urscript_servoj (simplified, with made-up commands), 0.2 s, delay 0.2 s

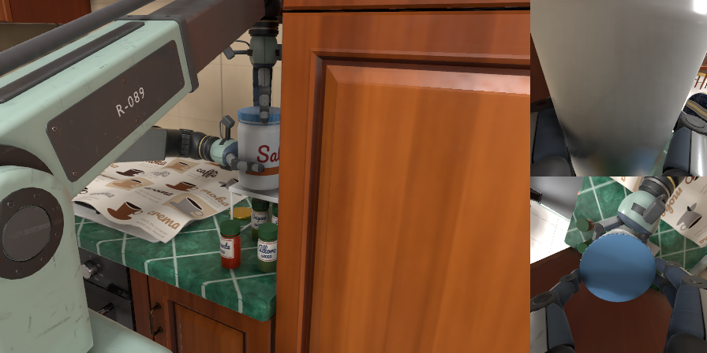R joints -11 107 256 0 -108 -23, 684 -53 302, 0 -1 -100, 84 55 -1, 94, tips 0 -57 146, 12 54 147, -12 53 147. L joints 0 77 230 89 -91 -13, 680 -76 194, -2 -100 -1, -100 2 0, 84, tips 0 52 145, 12 -50 146, -12 -50 146. Torso joints 715. Camera -50 -489 461, 81 48 -34, 51 -86 1
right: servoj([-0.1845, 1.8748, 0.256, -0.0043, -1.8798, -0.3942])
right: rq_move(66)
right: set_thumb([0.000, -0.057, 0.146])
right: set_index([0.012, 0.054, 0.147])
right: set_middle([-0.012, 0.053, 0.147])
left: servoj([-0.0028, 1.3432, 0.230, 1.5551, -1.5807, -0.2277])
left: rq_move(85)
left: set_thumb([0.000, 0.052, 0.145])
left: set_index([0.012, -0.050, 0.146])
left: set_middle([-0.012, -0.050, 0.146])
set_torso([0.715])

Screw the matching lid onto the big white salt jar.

right: servoj([-0.1828, 1.8705, 0.254, -0.0026, -1.8718, 0.5842])
right: rq_move(96)
right: set_thumb([0.000, -0.030, 0.145])
right: set_index([0.012, 0.032, 0.147])
right: set_middle([-0.012, 0.030, 0.146])
left: servoj([-0.0035, 1.3479, 0.228, 1.5497, -1.5759, -0.2218])
left: rq_move(115)
left: set_thumb([0.000, 0.030, 0.144])
left: set_index([0.012, -0.030, 0.145])
left: set_middle([-0.012, -0.027, 0.145])
